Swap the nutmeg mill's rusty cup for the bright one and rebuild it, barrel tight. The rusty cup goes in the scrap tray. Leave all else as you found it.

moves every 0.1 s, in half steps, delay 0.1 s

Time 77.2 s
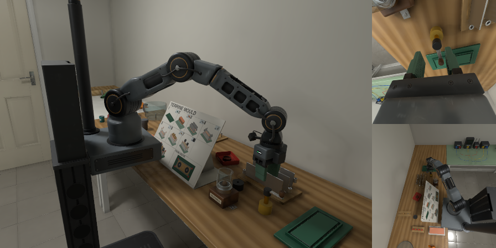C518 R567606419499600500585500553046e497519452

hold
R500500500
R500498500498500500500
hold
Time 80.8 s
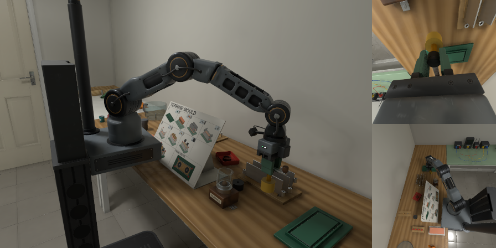C518 R569598418500600500581500558025e497518452

R436444529
R419468537
R411488541
R411496541
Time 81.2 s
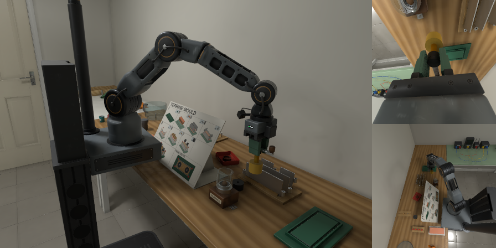C518 R556586424500600500581500558025e485501457

R415500539
R424504535
R448516523
R476524510
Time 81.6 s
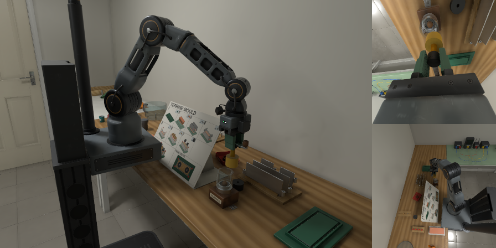C518 R538586432500600500581500558025e472490463

R494518502
R500506500
hold
hold
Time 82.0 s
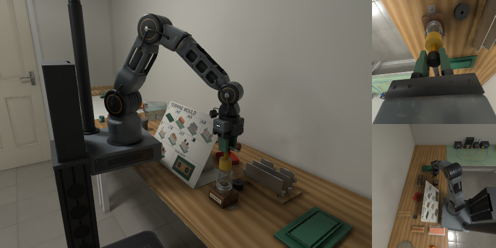C518 R535589434500600500581500558025e472490464

hold
hold
hold
R502504500
R502508498
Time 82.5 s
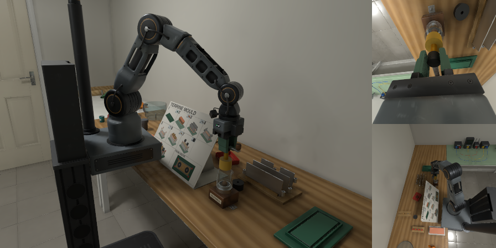C518 R535589434500600500581500558025e472490464

R502510498
R502510498
R500510500
R500510500
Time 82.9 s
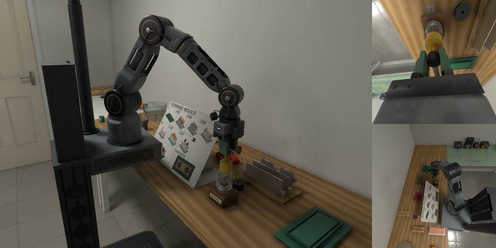C518 R535592433500600500581500558025e473491463

R500510500
R500510500
R500510500
R500510500
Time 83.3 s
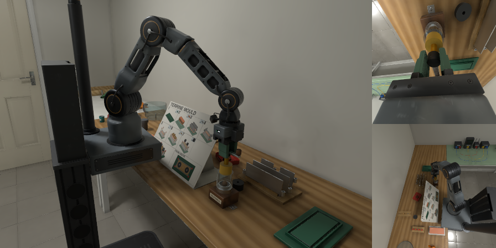C518 R535594433500600500581500558025e474492462

R500510500
R500510500
R500510502
R500510502
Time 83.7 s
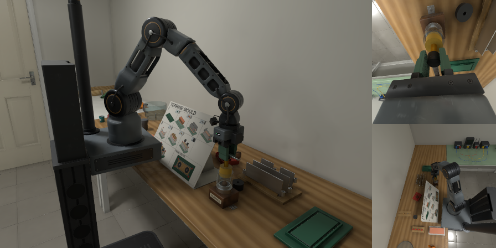C518 R535596433500600500581500558025e475493462

R500510500
R500510500
R500510500
R500510500
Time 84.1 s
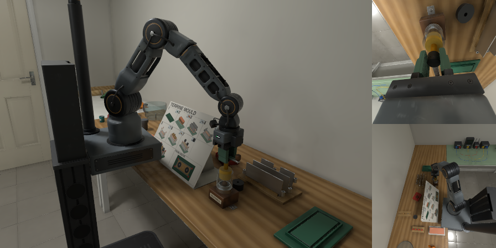C518 R535599433500600500581500558025e477493461

R500512500
R500512500
R500510500
R500508500
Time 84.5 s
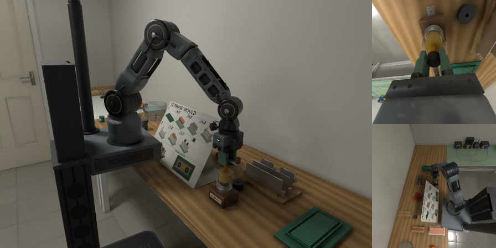C518 R535602433500600500581500558025e478495461

R500508500
R500506500
R500498500
hold
hold
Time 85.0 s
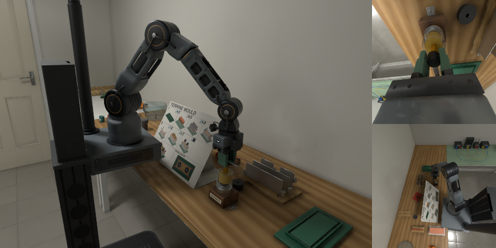C518 R535602433500600500581500558025e478495460

hold
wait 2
R500500502500500500523
hold
hold
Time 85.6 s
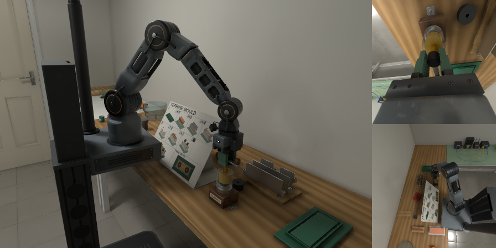C518 R535602434500600500581500558025e478495460

hold
hold
hold
hold
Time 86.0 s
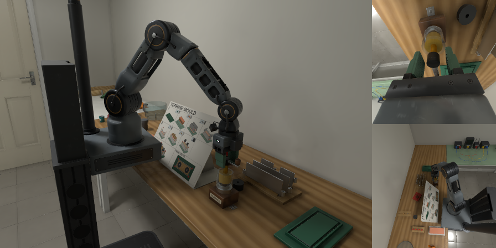C518 R535602434500600500581500558048e478495461

hold
R500474500
R500446500
R496420502
R488410506500500500540
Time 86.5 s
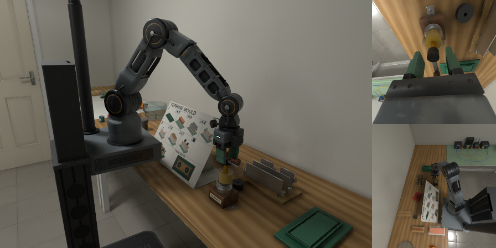C518 R535597434500600500581500558048e476493462

R464418518500500500540
R442436527500500500540
R444456527500500500540
R460474519500500500537
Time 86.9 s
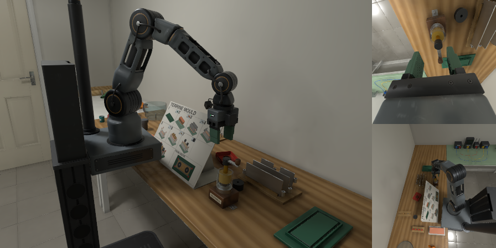C518 R528580437500600500581500558057e463485468

R480490510
hold
R500500500
hold
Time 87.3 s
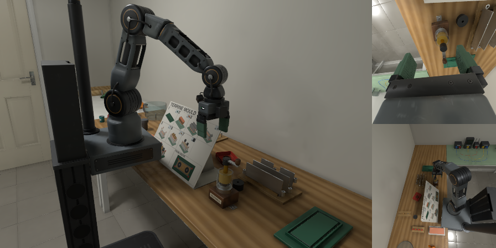C518 R523576440501600500581500558093e456482471

hold
hold
hold
hold
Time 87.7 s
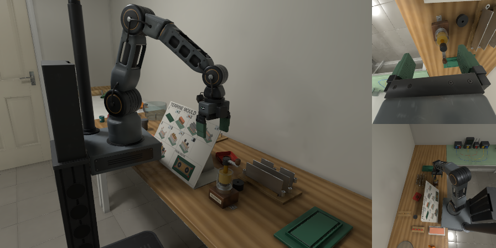C518 R523576440500600500581500558094e456482471

hold
hold
hold
hold
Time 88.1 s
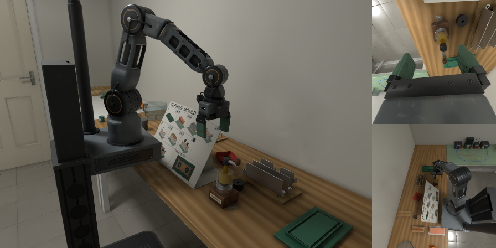C518 R523576440500600500581500558094e456482471

done
